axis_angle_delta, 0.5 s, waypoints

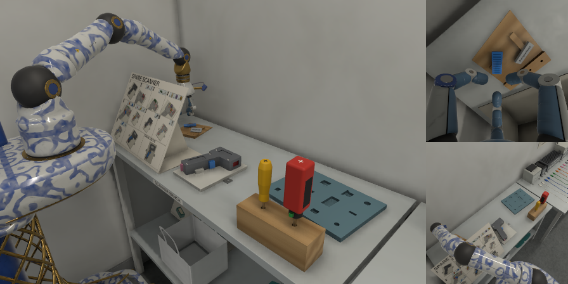R 631 192 869, -1 1 -100, -87 -50 0, 34, tips 0 -25 133, 22 12 133, -22 12 132. Base. Camera -66 -869 1303, 57 71 -42, 77 -64 -5

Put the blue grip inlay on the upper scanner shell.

position: 0.2 -0.1 -5.5; rotation: -0.08 -0.37 -0.93 0.9; gripper: 3.5; thumb: 0.0 0.0 -0.1; index: 0.0 0.0 0.0; middle: 0.0 0.0 0.0
base: 0.0 0.0 0.0
